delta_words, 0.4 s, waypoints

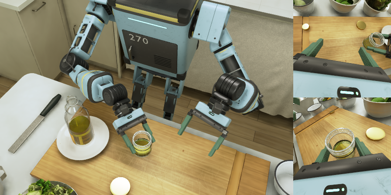R -6 855 506, 49 44 -75, -83 0 -55, 71. L 168 776 471, -49 66 -57, -75 1 66, 110. Camera 1910, 1 76 65, 100 -1 0

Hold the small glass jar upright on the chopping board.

R right 3 down 27 near 15 tipaway 0 close 10 L right 0
